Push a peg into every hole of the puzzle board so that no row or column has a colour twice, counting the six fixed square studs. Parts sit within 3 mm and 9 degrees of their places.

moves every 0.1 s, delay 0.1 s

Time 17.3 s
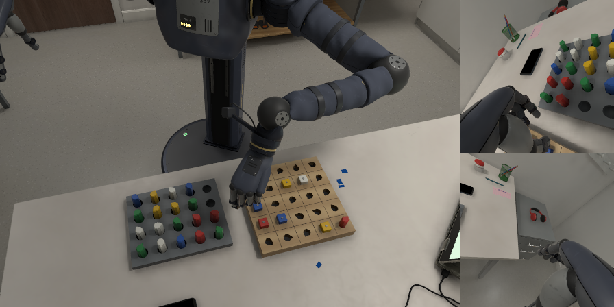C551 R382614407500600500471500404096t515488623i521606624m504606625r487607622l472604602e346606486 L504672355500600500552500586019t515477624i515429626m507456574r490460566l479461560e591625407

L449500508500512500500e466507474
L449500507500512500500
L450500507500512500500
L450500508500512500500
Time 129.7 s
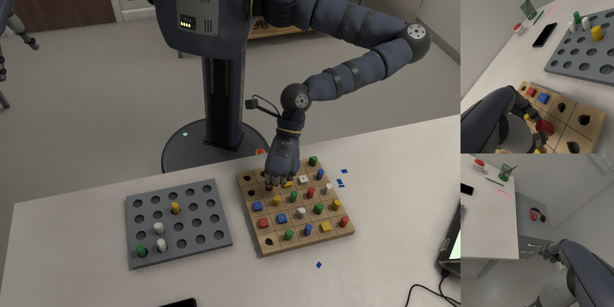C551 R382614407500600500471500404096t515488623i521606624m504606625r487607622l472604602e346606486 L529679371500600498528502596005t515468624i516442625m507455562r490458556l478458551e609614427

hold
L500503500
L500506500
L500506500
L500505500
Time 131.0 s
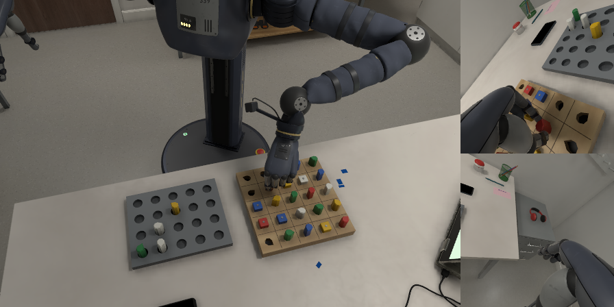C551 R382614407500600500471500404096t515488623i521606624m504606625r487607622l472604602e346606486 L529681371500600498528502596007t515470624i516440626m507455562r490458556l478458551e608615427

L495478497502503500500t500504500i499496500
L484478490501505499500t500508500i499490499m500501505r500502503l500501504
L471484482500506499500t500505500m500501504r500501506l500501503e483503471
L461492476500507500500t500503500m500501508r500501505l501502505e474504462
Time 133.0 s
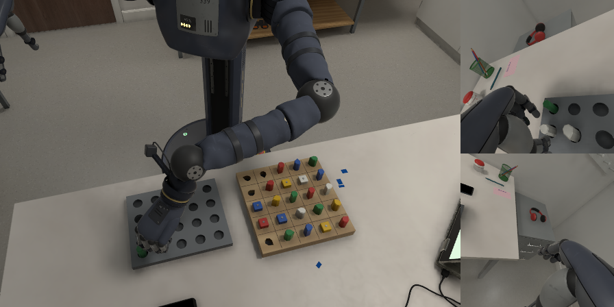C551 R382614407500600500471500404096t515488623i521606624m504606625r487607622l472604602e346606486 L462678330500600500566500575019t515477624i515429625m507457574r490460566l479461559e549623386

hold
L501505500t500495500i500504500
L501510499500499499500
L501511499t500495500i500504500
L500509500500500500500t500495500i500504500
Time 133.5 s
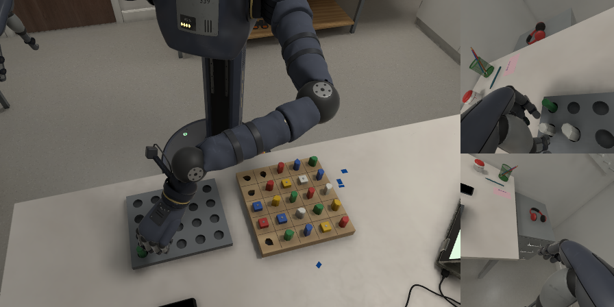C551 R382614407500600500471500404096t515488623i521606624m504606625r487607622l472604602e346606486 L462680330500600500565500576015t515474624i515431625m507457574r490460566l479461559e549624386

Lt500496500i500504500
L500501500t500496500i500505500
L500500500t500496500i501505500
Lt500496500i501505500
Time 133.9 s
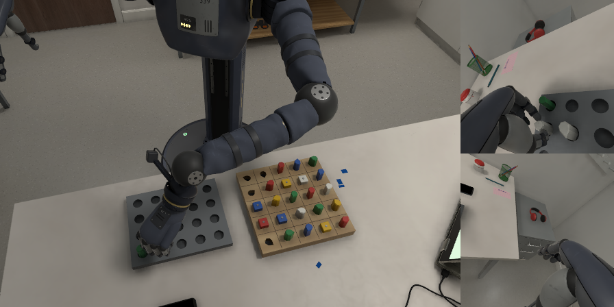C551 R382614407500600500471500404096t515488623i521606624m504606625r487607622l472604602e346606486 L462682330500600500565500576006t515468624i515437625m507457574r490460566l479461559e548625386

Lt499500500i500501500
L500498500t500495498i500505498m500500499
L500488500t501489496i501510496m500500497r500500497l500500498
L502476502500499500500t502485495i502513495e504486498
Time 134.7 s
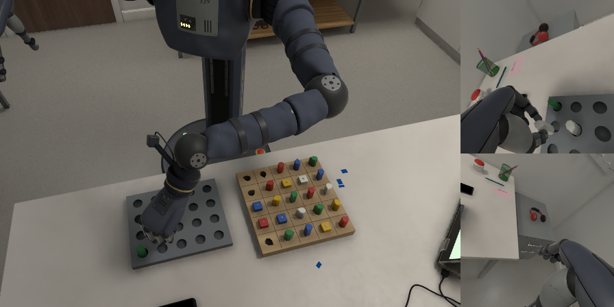C551 R382614407500600500471500404096t515488623i521606624m504606625r487607622l472604602e346606486 L467669334500600500564500577003t515466624i516439625m507456570r491460562l479461556e559618387

L541495533500498500500
L541499534500498500500m500500497r499500497l500500498
L541501535501498500500e544496523
L541501535501498499500m500500497r500499498l500500498e542493525
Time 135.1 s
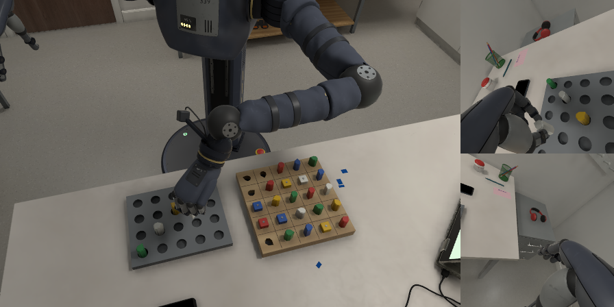C551 R382614407500600500471500404096t515488623i521606624m504606625r487607622l472604602e346606486 L484667349500600499561501579003t515466624i516439625m507456566r490460559l479460553e579617396

L541501535501498499500
L541500535501498500500m500499498l500499499
L541500534501498500500r499499499
L542501534501498500500
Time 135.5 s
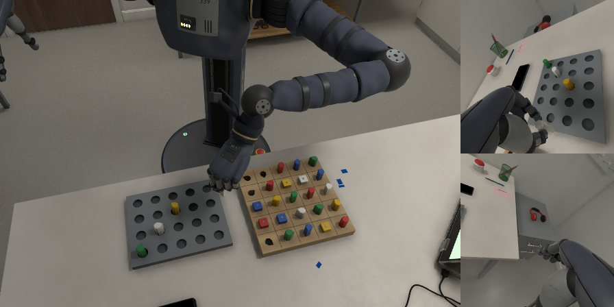C551 R382614407500600500471500404096t515488623i521606624m504606625r487607622l472604602e346606486 L502667364500600499558500581004t515466624i516439625m507456564r491459557l479460552e596615410

L541501534
L539503534501498499500m499500499r500498499l500499499
L534510529
L526517521501498500500
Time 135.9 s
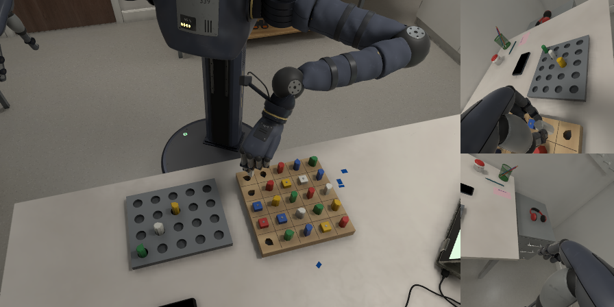C551 R382614407500600500471500404096t515488623i521606624m504606625r487607622l472604602e346606486 L519668379500600500556500583004t515466624i516439625m506455563r490457556l478459551e610612429

L514519512
L505517504500499500500
L501511501
hold
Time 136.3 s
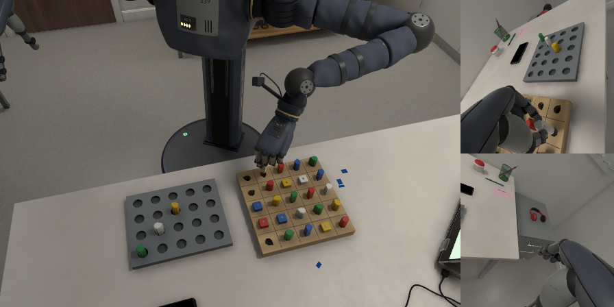C551 R382614407500600500471500404096t515488623i521606624m504606625r487607622l472604602e346606486 L525675383500600500555500584004t515466624i516439625m506455563r490457556l478458551e612611434

hold
hold
L501502500499498501500
L502504500497497502500
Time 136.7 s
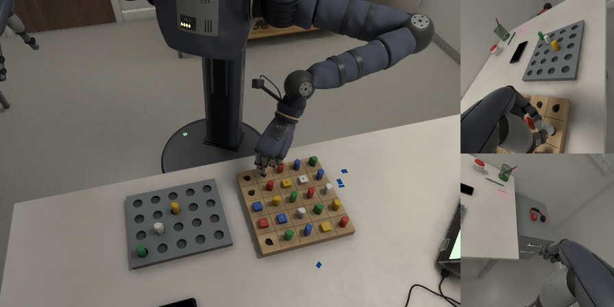C551 R382614407500600500471500404096t515488623i521606624m504606625r487607622l472604602e346606486 L525676383500600499554501584004t515466624i516439625m506455563r490457556l478458551e612611434

L502505500
L500505501
L500506500
L500505500
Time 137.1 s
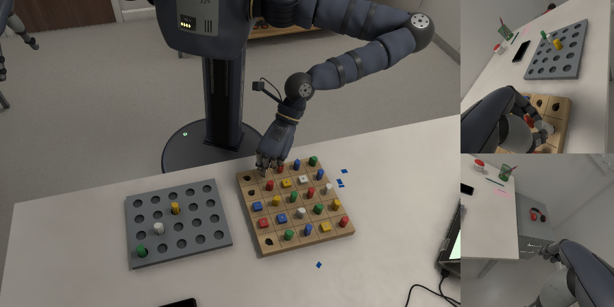C551 R382614407500600500471500404096t515488623i521606624m504606625r487607622l472604602e346606486 L525678383499600497552503585004t515466624i516439625m506455563r490457556l478458551e612611435

hold
hold
L500500500
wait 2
L500503500
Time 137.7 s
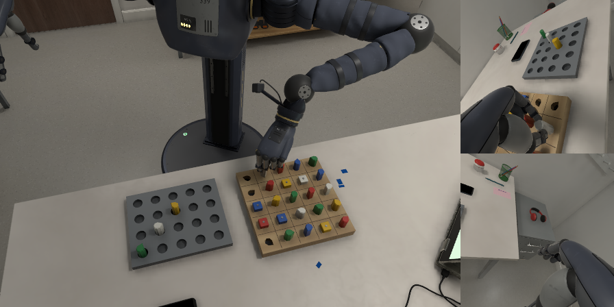C551 R382614407500600500471500404096t515488623i521606624m504606625r487607622l472604602e346606486 L525679383498600497552503585004t515466624i516439625m506455563r490457556l478458551e612612434

L500506500
L500507500
L500506500
hold
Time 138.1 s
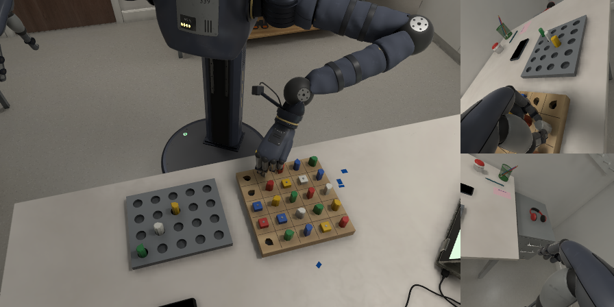C551 R382614407500600500471500404096t515488623i521606624m504606625r487607622l472604602e346606486 L525681383498600497552503585004t515466624i516439625m506455563r490457556l478458551e612612434

Lt503487496
hold
hold
Lt501493498i501506498
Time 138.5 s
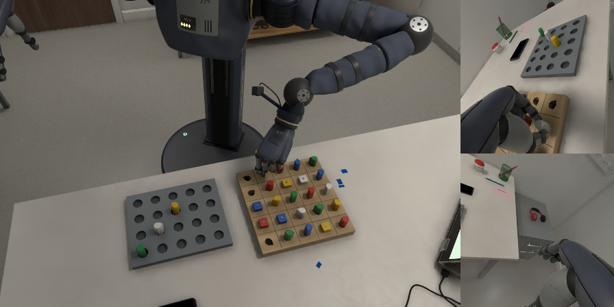C551 R382614407500600500471500404096t515488623i521606624m504606625r487607622l472604602e346606486 L525681383498600497552503585004t516466624i516439625m506455563r490457556l478458551e612612434

L500500500t499500500i500500501
L500499500t500502500i500499500
L500497500t500503500i500498500
L499487498502499499500t500504500i500497499
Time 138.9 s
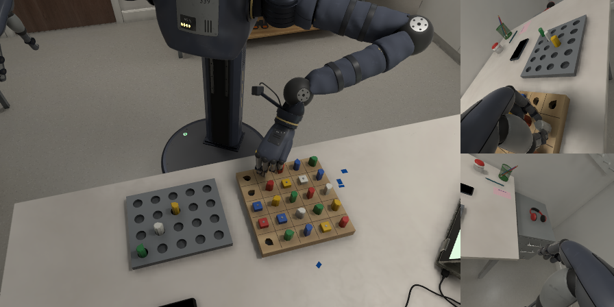C551 R382614407500600500471500404096t515488623i521606624m504606625r487607622l472604602e346606486 L525681383499600497552503585007t515468624i516438625m506455563r490457556l478458551e612612434

L495478496503498498500t500508500i500493500m500500502r500501502l500501501
L483478490502496499500m500503504r500503504l501503503
L470484482501495500500m500501509r500501505l501502505e479506461
L461492475500494500500t500502500i500498500m500501507r500501503
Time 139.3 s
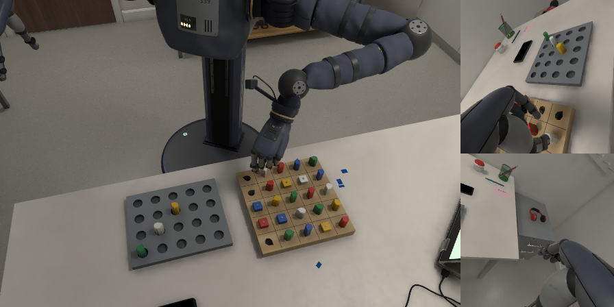C551 R382614407500600500471500404096t515488623i521606624m504606625r487607622l472604602e346606486 L518673379500600501548500588017t515476624i516431625m506458567r490459559l479461554e607613424

L457497472500494499500m500499506r500499504l500500502
L455500472500494500500m500500502l500500503
L455499471499494500500m500500502r500500503
L456500472499494500500i499500500m500499502l500500503
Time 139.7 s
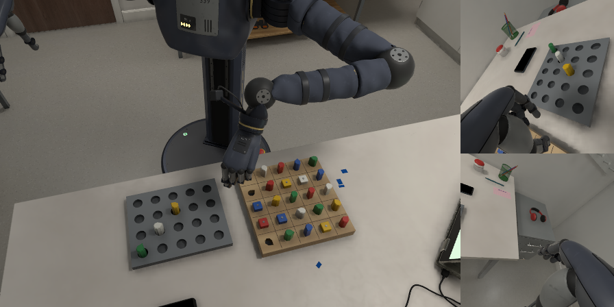C551 R382614407500600500471500404096t515488623i521606624m504606625r487607622l472604602e346606486 L502672368500600501540499591018t515477624i516429625m506457572r490458563l478461557e594617408

L455500472500494500500r500500502
L455500471500494500500r500501501e451502471
L455500471499494500500r500501501
L456500472499494500500r500501501
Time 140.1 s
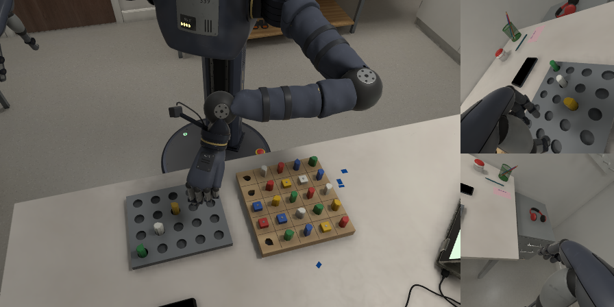C551 R382614407500600500471500404096t515488623i521606624m504606625r487607622l472604602e346606486 L480672353500600501531499595019t515477624i515429625m506456574r490459565l478461559e567621391

L457501473499494500500
L461505474499494500500
L466509478499495501500
L477512485499496501500
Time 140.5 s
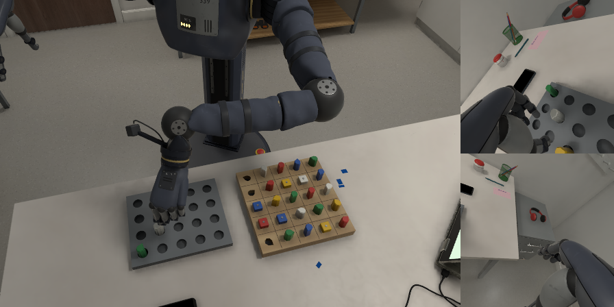C551 R382614407500600500471500404096t515488623i521606624m504606625r487607622l472604602e346606486 L462674342500600501522499597019t515477624i515429625m506456574r490460566l478461559e547623385

L488514492499497500500
L497510497
hold
L501500499
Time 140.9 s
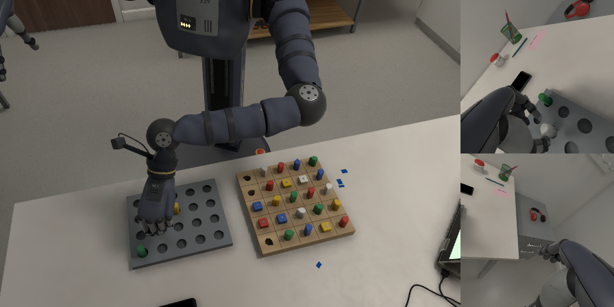C551 R382614407500600500471500404096t515488623i521606624m504606625r487607622l472604602e346606486 L459678340500600500520499598019t515477624i515429625m506456574r490460566l478461559e542625385

hold
L500501500t500496500i500503500
L500504501i500504500
L500508501500500501500t500496500i500504500e500501500
L500510500t500496500i500504500
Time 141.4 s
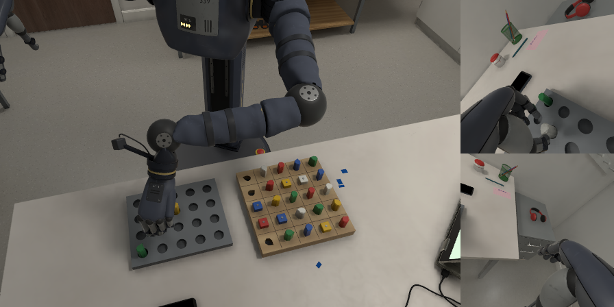C551 R382614407500600500471500404096t515488623i521606624m504606625r487607622l472604602e346606486 L459679340500600500520500598014t515474624i515432625m506456574r490460566l478461559e542626385

L501508500i500504500
L500505500t500497500i500504500
L500502500t499497500i500505500
Lt499497500i500505500
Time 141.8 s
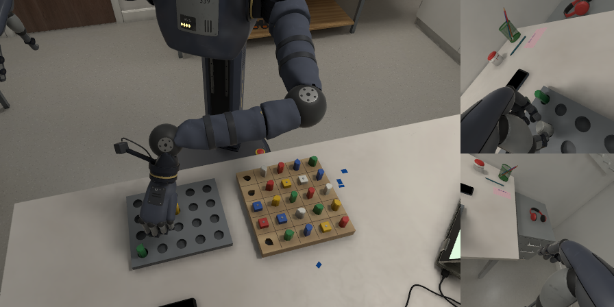C551 R382614407500600500471500404096t515488623i521606624m504606625r487607622l472604602e346606486 L459682340500600500520500598008t515470624i515436625m506456574r490460566l478461559e542627386

Lt500497500i501505500
Lt501500500i500501500
L500498500t501494498i501506498m500500499r500500499l501500499
L500490500500503500500t501488496i501511496m500500497r500500497l501500497
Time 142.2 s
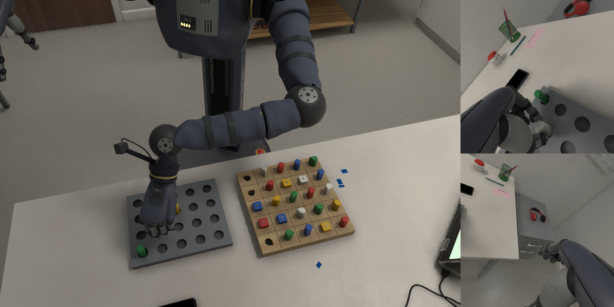C551 R382614407500600500471500404096t515488623i521606624m504606625r487607622l472604602e346606486 L459682340500600500520500598006t515469624i516439626m506456574r490460566l478461559e542627386

L501481500500506500500t501486495i502513495
L507473499500511500500t501487496m500500497r500500497l501500497
L514469499500515500500t501487496m500500497r500500497l501500498
L527475497500517500500i502513496m500500497r500500497l500500498
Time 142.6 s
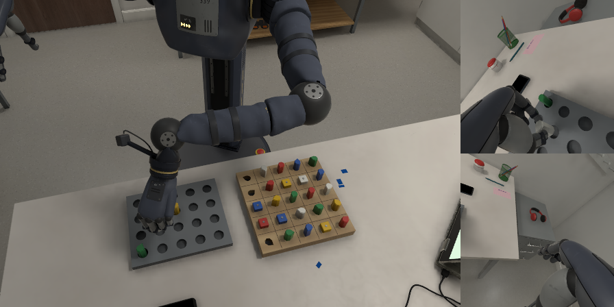C551 R382614407500600500471500404096t515488623i521606624m504606625r487607622l472604602e346606486 L461673340500600500532500595004t515467624i516441625m506456571r490460562l479461556e549622385

L537484496500518500500m500500497r500500497l500500498e543487508
L544493495500517500500
L546497495500517501500t501486496m500500497r500499497l500499498
L546500496500517501500
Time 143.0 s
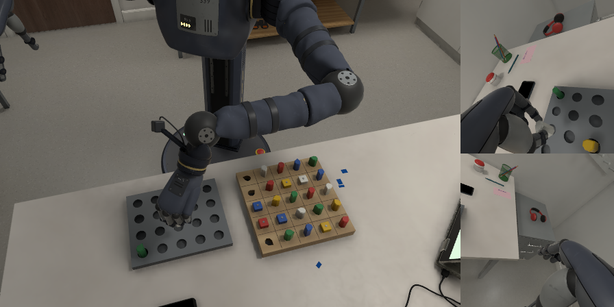C551 R382614407500600500471500404096t515488623i521606624m504606625r487607622l472604602e346606486 L477667338500600500555500583004t515468624i516441625m506456568r491460559l479461554e568618391

L546500495500517500500
L546500495501517500500m500500497r499499499l500499499
L546500495501517500500
L546500495500517500500
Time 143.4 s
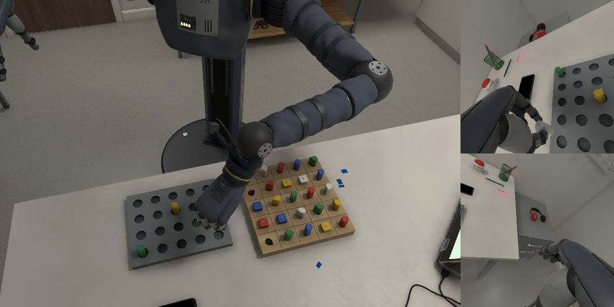C551 R382614407500600500471500404096t515488623i521606624m504606625r487607622l472604602e346606486 L497667336499600500574500567004t515467624i516440625m506455565r490459557l478459552e583618399

L546501495500517500500m500499499r500499499l500499499
L545503495500518500500e516500513
L542506495500518499500e511501510
L533512496500517499500e504504504
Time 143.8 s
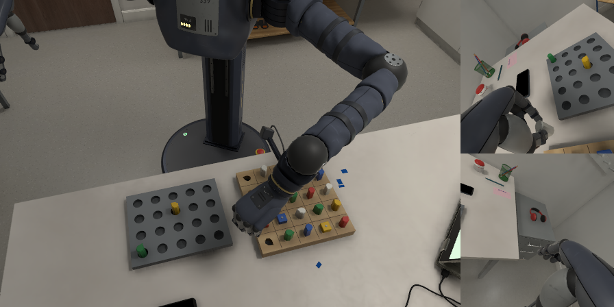C551 R382614407500600500471500404096t515488623i521606624m504606625r487607622l472604602e346606486 L517668334499600500589501545004t515467624i516440625m507455563r490458556l478458551e590618405

L522517498500516500500e499506500
L511517499500513500500
L503514500500509500500
L500508500
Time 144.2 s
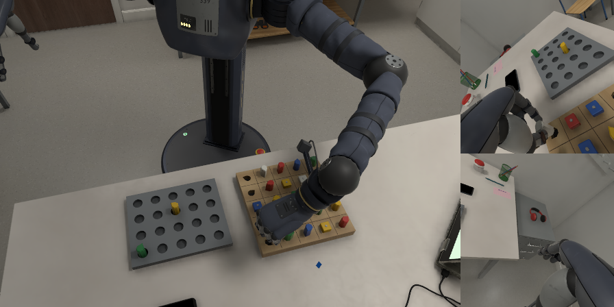C551 R382614407500600500471500404096t515488623i521606624m504606625r487607622l472604602e346606486 L525675333499600500597501525004t515467624i516440625m507454563r490458556l478458551e589621404

L500503500
hold
hold
L501502500499500502500
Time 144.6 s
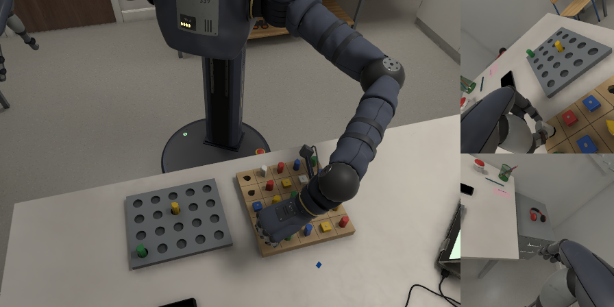C551 R382614407500600500471500404096t515488623i521606624m504606625r487607622l472604602e346606486 L525676333499600500597501524004t515467624i516440625m507454563r490458556l478458551e589621404

L501503500498499503500
L501504501499498502500
L500504501500499501500
L500504500
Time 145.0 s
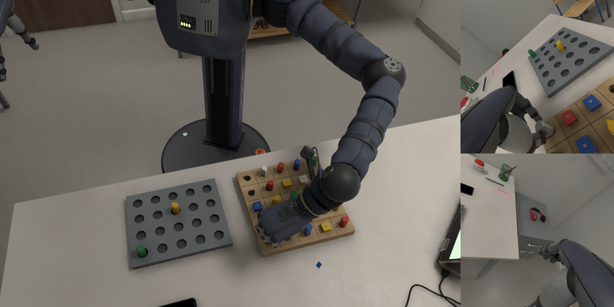C551 R382614407500600500471500404096t515488623i521606624m504606625r487607622l472604602e346606486 L526678334496600499597504525004t515467624i516440625m507454563r490458556l478458551e590622405

L500504499
L500503500
hold
hold
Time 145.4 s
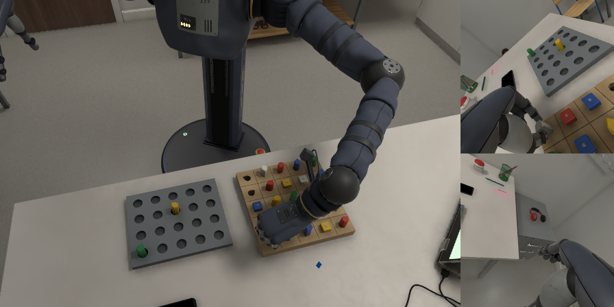C551 R382614407500600500471500404096t515488623i521606624m504606625r487607622l472604602e346606486 L525679333496600499597504525004t515467624i516440625m507454563r490458556l478458551e590623405

hold
L500502500
L500505500
L500506500
L500505500
